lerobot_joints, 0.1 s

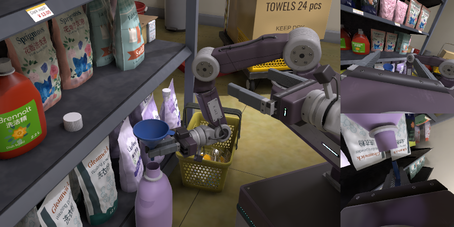R joints 36 100 100 137 104 166, 500 -297 395, 100 9 -1, -9 100 0, 17. L joints 24 14 134 80 91 32, 369 43 782, 26 -96 -7, -97 -26 1, 110. Torso joints 259. Camera 799 667 1154, -31 -80 -52, -93 36 0
{"right_j1.pos": 36.5, "right_j2.pos": 99.6, "right_j3.pos": 100.1, "right_j4.pos": 136.9, "right_j5.pos": 104.2, "right_j6.pos": 166.5, "right_grip.pos": 16, "left_j1.pos": 24.0, "left_j2.pos": 14.0, "left_j3.pos": 133.6, "left_j4.pos": 80.1, "left_j5.pos": 91.4, "left_j6.pos": 32.4, "left_grip.pos": 100, "t1.pos": 259.4}

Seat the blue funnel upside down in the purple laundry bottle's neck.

{"right_j1.pos": 38.2, "right_j2.pos": 103.6, "right_j3.pos": 94.3, "right_j4.pos": 135.4, "right_j5.pos": 103.1, "right_j6.pos": 167.6, "right_grip.pos": 1, "left_j1.pos": 24.0, "left_j2.pos": 14.0, "left_j3.pos": 133.6, "left_j4.pos": 80.1, "left_j5.pos": 91.4, "left_j6.pos": 32.4, "left_grip.pos": 100, "t1.pos": 259.5}
